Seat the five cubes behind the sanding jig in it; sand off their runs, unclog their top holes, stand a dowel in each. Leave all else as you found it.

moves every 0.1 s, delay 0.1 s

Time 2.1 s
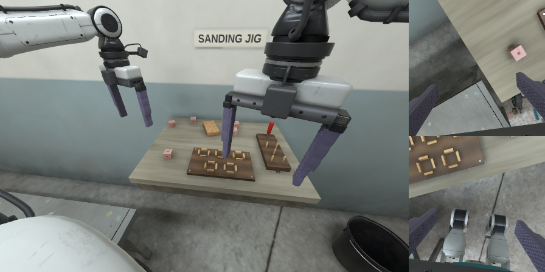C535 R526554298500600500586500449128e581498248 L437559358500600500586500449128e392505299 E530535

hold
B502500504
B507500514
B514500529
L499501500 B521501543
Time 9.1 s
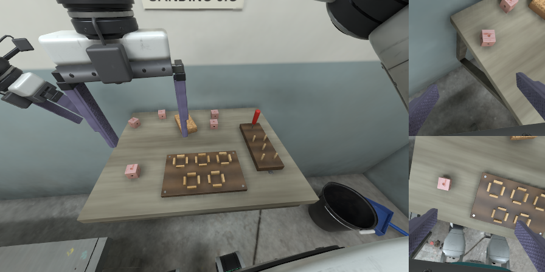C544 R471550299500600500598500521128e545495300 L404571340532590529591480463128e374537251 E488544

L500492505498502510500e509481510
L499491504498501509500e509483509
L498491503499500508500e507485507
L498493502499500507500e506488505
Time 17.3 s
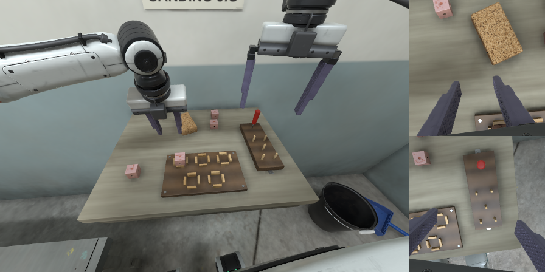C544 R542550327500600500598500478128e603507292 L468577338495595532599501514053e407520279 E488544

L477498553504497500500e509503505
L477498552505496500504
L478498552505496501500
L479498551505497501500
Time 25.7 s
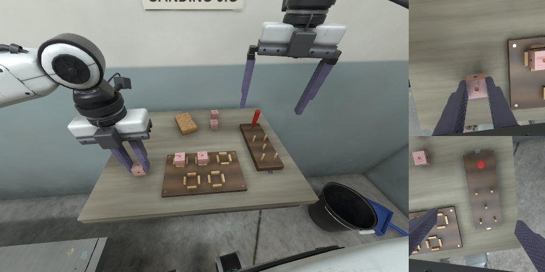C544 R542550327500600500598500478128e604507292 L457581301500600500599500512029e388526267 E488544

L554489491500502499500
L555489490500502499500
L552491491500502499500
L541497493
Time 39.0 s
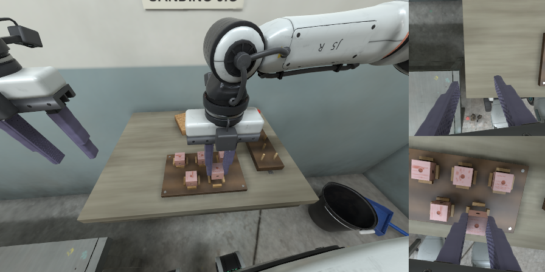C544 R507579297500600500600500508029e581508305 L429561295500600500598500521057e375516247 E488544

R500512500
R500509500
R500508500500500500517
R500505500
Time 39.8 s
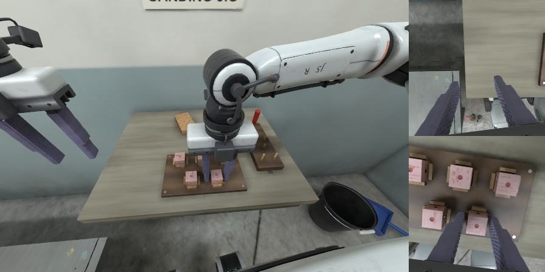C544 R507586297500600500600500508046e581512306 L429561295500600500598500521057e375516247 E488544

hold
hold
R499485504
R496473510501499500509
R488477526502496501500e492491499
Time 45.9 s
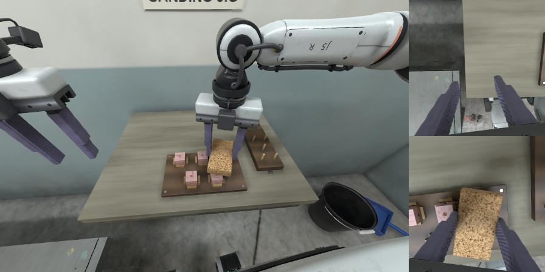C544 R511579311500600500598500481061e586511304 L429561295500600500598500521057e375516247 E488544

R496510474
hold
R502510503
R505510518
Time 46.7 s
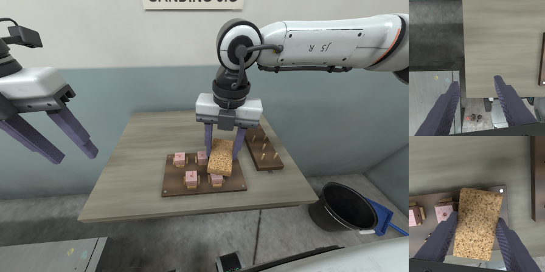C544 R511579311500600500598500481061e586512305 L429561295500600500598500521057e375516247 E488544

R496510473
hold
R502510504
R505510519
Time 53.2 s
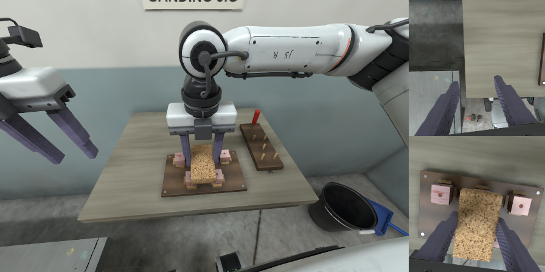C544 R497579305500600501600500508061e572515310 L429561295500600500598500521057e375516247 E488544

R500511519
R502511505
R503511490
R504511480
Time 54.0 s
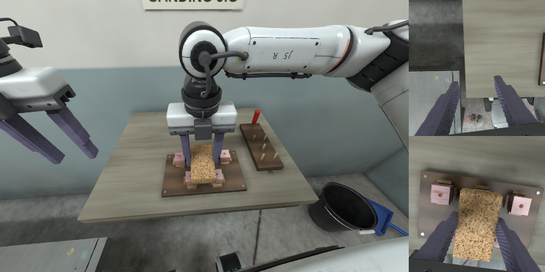C544 R497579305500600501600500508061e572516310 L429561295500600500598500521057e375516247 E488544

R500510520
R501511505
R503511490
R503511488
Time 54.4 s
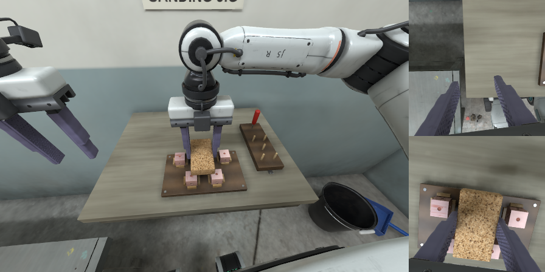C544 R497579311500600501600500507061e572517310 L429561295500600500598500521057e375516247 E488544

hold
hold
R501496498
R500493496499499500500
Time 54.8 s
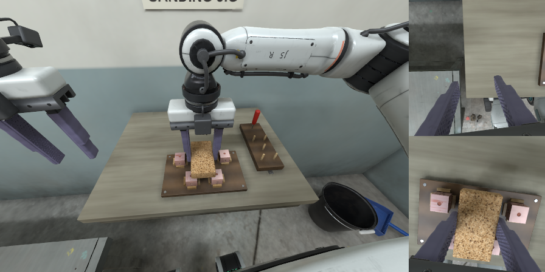C544 R497579308500600501600500508061e572517310 L429561295500600500598500521057e375516247 E488544

R488493495499493500500
R477496494500486500500
R471500494500483500500
R473503494500484500500
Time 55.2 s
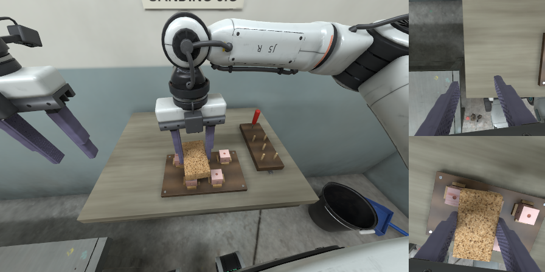C544 R491577306500600500598500522061e567516310 L429561295500600500598500521057e375516247 E488544

R483509497500490500500
R494512499
R500509500
hold
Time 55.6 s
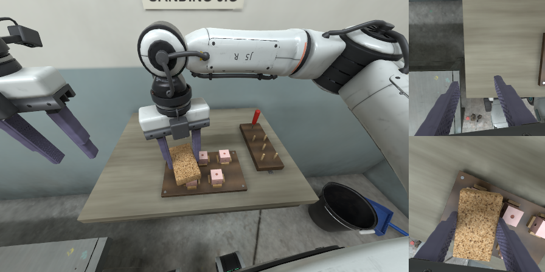C544 R484579305500600500594500533061e559517311 L429561295500600500598500521057e375516247 E488544

R501507500
hold
R500507501
R497508510
R495509517
R500510505
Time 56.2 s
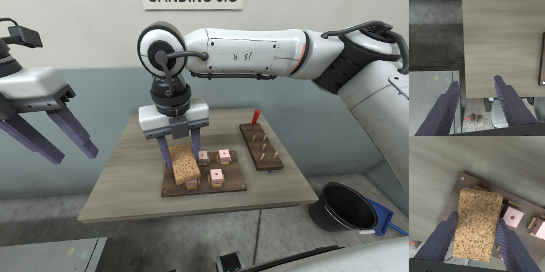C544 R483579307500600500594500534061e558518312 L429561295500600500598500521057e375516247 E488544

R507511487
R511511476
R510511477
R504511494
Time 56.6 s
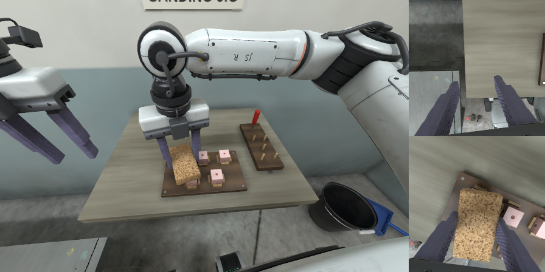C544 R484579304500600500594500533061e559518312 L429561295500600500598500521057e375516247 E488544

R497510511
R494510523
R494511523
R500511506
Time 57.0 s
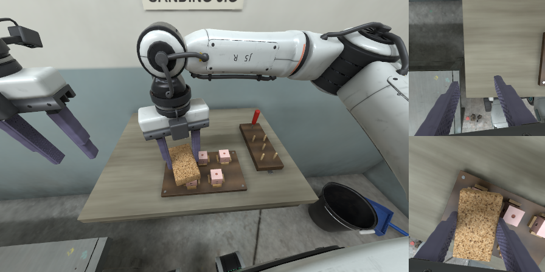C544 R483579306500600500594500534061e558518312 L429561295500600500598500521057e375516247 E488544

R507511487
R511511476
R510511477
R504511494
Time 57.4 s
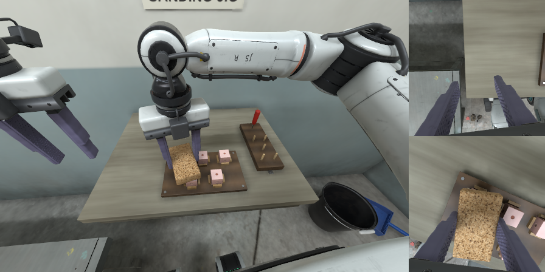C544 R484579304499600500594500533061e559518312 L429561295500600500598500521057e375516247 E488544

R497511511
R494511523
R494511523
R500511506
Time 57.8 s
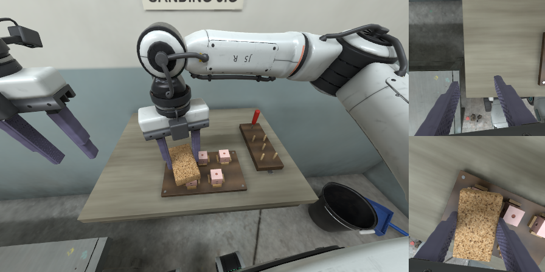C544 R483579306500600500594500534061e558519312 L429561295500600500598500521057e375516247 E488544

R506511488
R510511476
R510511476
R504511493
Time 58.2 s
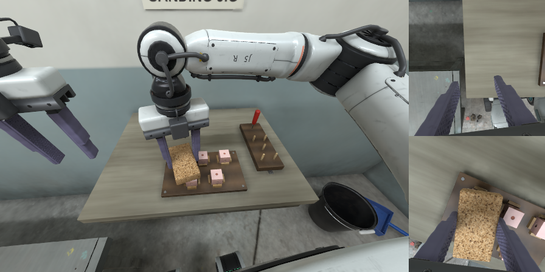C544 R484579304500600500594500533061e559519312 L429561295500600500598500521057e375516247 E488544

R498511512
R494510523
R494511523
R500511506
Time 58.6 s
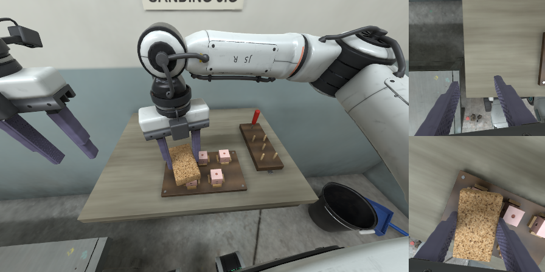C544 R484579306500600500594500534061e558519312 L429561295500600500598500521057e375516247 E488544

R507511488
R510511477
R510511477
R504511493
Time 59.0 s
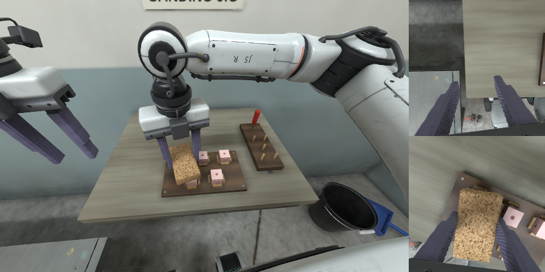C544 R484579304500600500594500533061e559519312 L429561295500600500598500521057e375516247 E488544

R498511511
R493510523
R494510523
R500510506
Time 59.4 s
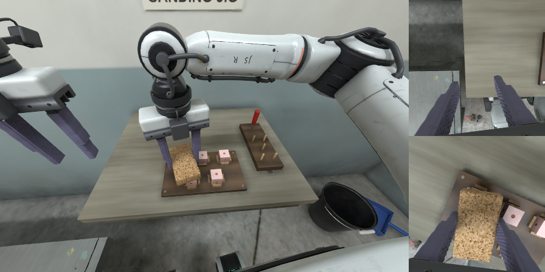C544 R484580306500600500594500534062e558520312 L429561295500600500598500521057e375516247 E488544

R506510489
R507510486
hold
hold
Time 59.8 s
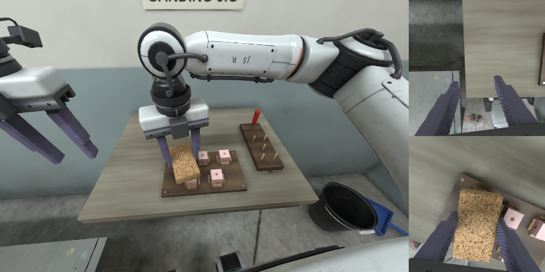C544 R484580306500600500594500533061e559520312 L429561295500600500598500521057e375516247 E488544

hold
R501492500
R502483503
R501480519500500500500
R501485535500499500500
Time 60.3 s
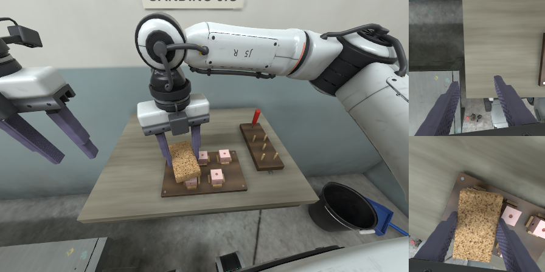C544 R484576306500600499594500534061e559518311 L429561295500600500598500521057e375516247 E488544

R501496545
R501507548501499500500
R501513549501498500500
R500513550501498500500
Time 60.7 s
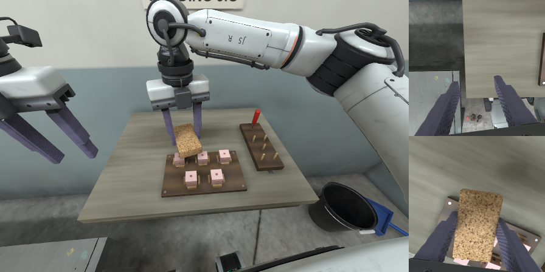C544 R485574323500600499594500535061e558519312 L429561295500600500598500521057e375516247 E488544

R500513550501498500500
R500513550502498501500
R500515550502498501500
R500516547
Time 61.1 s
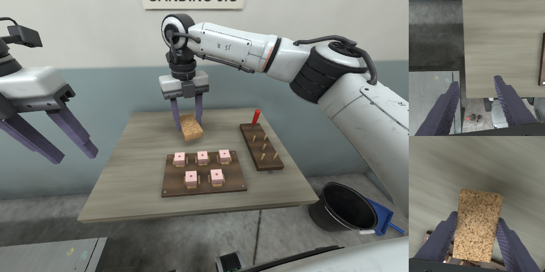C544 R485579345500600498593501538061e551523312 L429561295500600500598500521057e375516247 E488544

R500518532501499500500
R500520517
R499513507
hold
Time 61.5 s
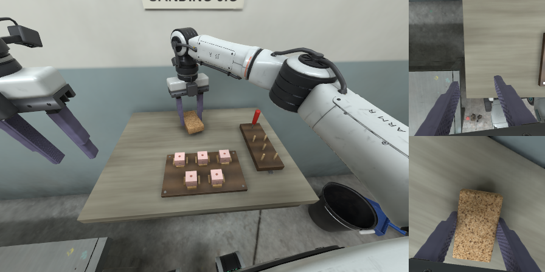C544 R485587359500600499592501539061e543528312 L429561295500600500598500521057e375516247 E488544

hold
hold
R501503500
R501506500500500499500
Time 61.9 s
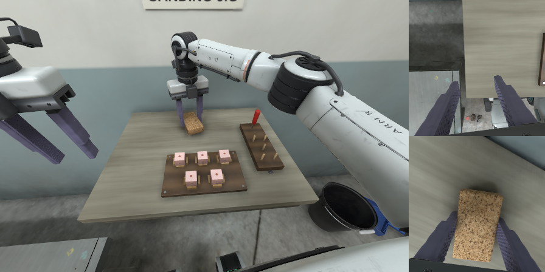C544 R485588359500600499592501539061e543528312 L429561295500600500598500521057e375516247 E488544

R500506500
R499504500501500500519
hold
R501502500
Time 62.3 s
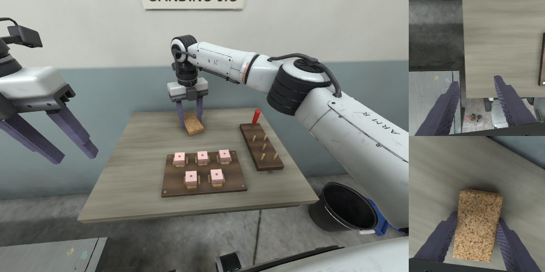C544 R485590360500600500592500539061e543529312 L429561295500600500598500521057e375516247 E488544

hold
hold
hold
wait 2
R501487500
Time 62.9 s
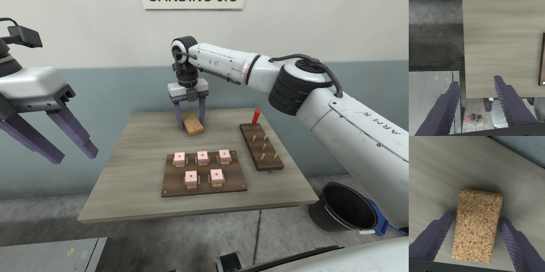C544 R485591360500600500592500539080e543529312 L429561295500600500598500521057e375516247 E488544

R504474499500500500495
R515466497500502500500
R527466496500504500489
R537472494500506500500
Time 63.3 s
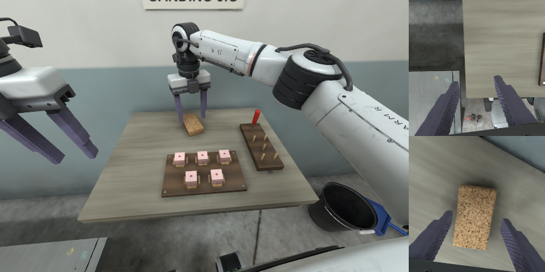C544 R488581359500600501592500538080e546525312 L429561295500600500598500521057e375516247 E488544

R543480493501507500493
R546484493501507500500
R547483492500507500493
R546484492500507500500e542491491
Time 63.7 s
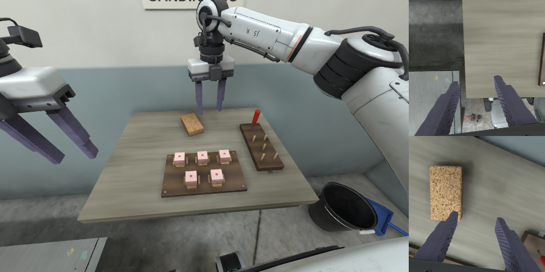C544 R506571356500600503596499529062e566520312 L429561295500600500598500521057e375516247 E488544

R546484492500507500494
R547484492500507500500
R546484493500507500493
R546484493501507499500e534489482
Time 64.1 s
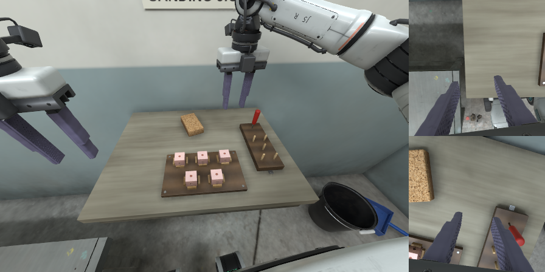C544 R526564353499600504598500519049e584517307 L429561295500600500598500521057e375516247 E488544

R543487493501507499500e531489481
R531498494500505500500
R518511497499503500500
R507510499
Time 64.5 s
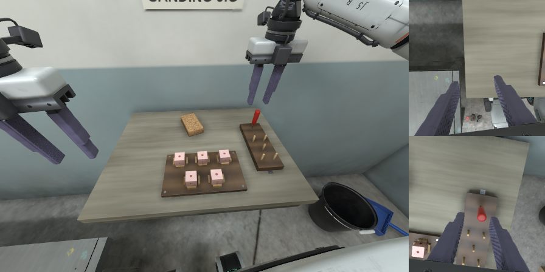C544 R544559350500600505600500509042e598515300 L429561295500600500598500521057e375516247 E488544

R502503500500501499497
R500500500500500499497
hold
hold
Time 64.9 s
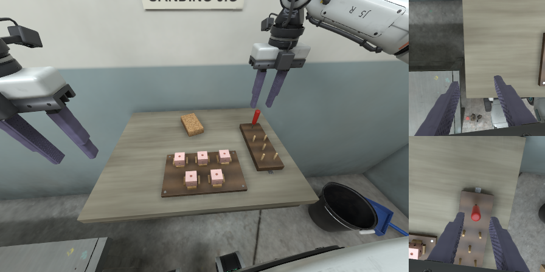C544 R546562350501600505600499508039e599516299 L429561295500600500598500521057e375516247 E488544

hold
hold
R499509500502500501495
R499518500503500501493
R500522500
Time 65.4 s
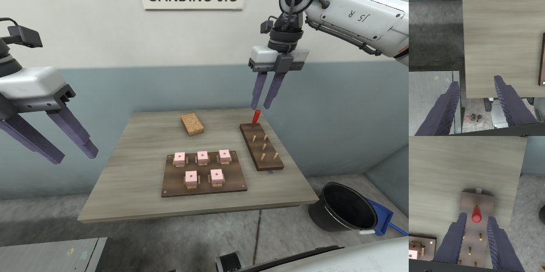C544 R546565350500600506600499508032e600517299 L429561295500600500598500521057e375516247 E488544

R500521501
R500518501
R500515501
R500510501
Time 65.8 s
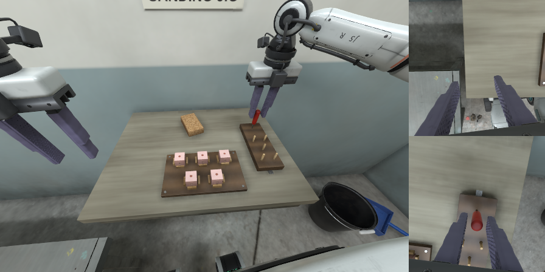C544 R545573350500600507600500508032e602521298 L429561295500600500598500521057e375516247 E488544

R500506501500500500468
R500503500
hold
hold
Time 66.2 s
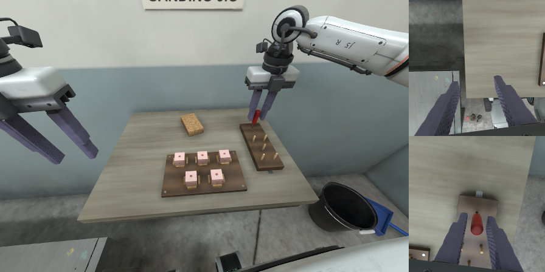C544 R546576350500600507600500508021e603522298 L429561295500600500598500521057e375516247 E488544

hold
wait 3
R499488498
R497476495
R487476483
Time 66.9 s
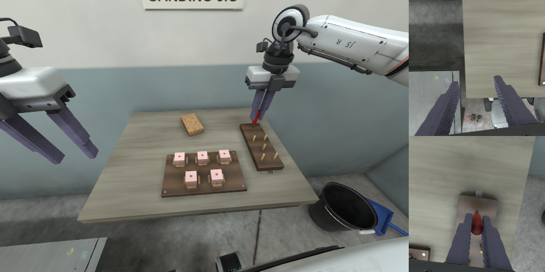C544 R545574350500600507600500508016e602522298 L429561295500600500598500521057e375516247 E488544

R476484472499500501500e494489501
R470491466498500500500e491490503
R467496464497500500500e488491505
R467498463497500500500
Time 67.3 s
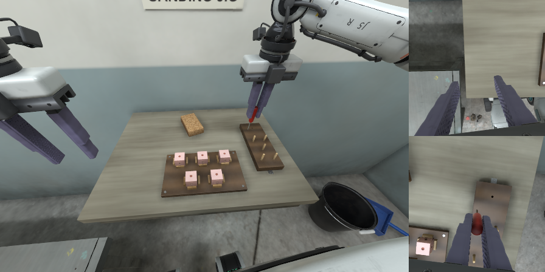C544 R537566340500600506600500508015e600517299 L429561295500600500598500521057e375516247 E488544

R467498463497500500500
R467498464497500500500
R468498466497500501500
R475498472
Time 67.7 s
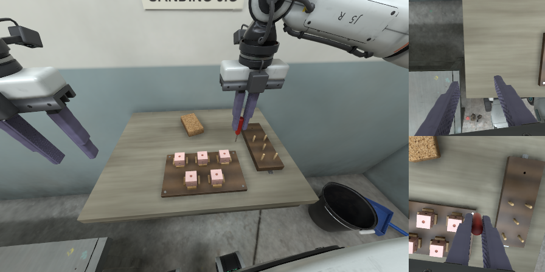C544 R522565324501600503600499508015e593514302 L429561295500600500598500521057e375516247 E488544

R483499480498500500500
R491499490
R497500497
R500500500
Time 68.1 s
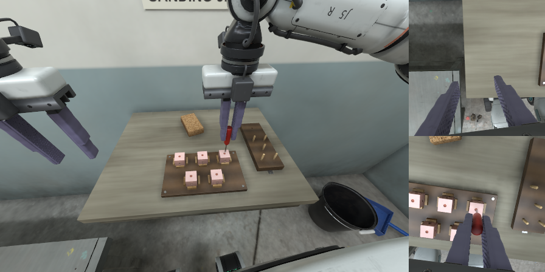C544 R514565314501600500600499508015e587512304 L429561295500600500598500521057e375516247 E488544

hold
hold
R500503500
R500506500e501499499
